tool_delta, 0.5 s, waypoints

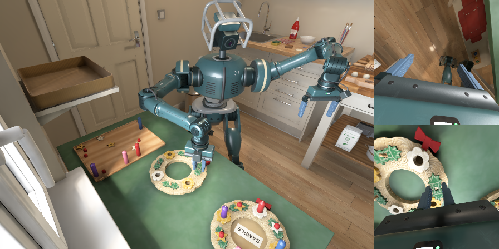R 46 647 599, 0 100 0, 95 0 -31, 25. L 536 469 732, 0 100 0, -100 0 -1, 110. Base. Camera 705, 0 58 82, 100 1 0

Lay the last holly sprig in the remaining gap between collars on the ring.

R500499511500500500491 B500500500
